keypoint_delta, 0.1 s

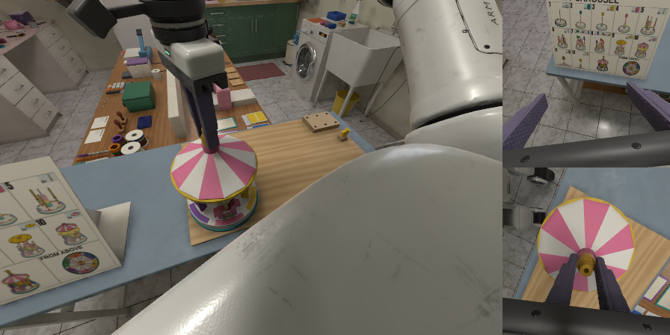R -88 228 262, 0 100 0, -60 0 80, 28. L -433 147 -199, -39 76 51, 80 0 60, 128. Base. Head -37 52. Camera 498, 0 78 62, 100 0 0

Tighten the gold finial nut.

R499500501475500519528500481 L500500500 B500500500 E501500
